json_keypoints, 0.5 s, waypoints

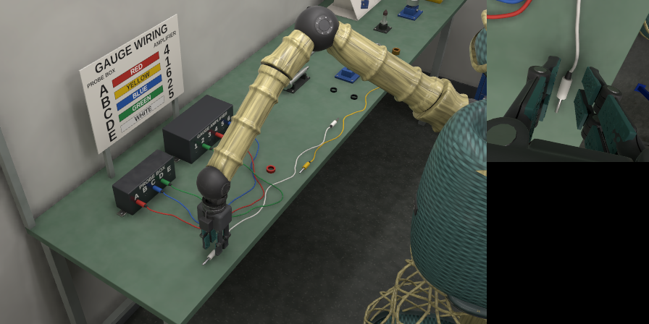R 730 124 42, 1 1 -100, -92 39 -1, 30. Base. Camera 454 1111 1226, 15 -74 -65, -98 -19 0
{"arm": {"points": [728.3, 123.5, 162.0, 752.8, 114.5, 42.3, 707.0, 134.0, 41.8]}, "base": [0.0, 0.0, 0.000]}

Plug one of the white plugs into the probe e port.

{"arm": {"points": [729.8, 125.3, 139.5, 753.8, 115.7, 19.7, 707.9, 135.2, 19.3]}, "base": [0.3, 0.0, 0.000]}
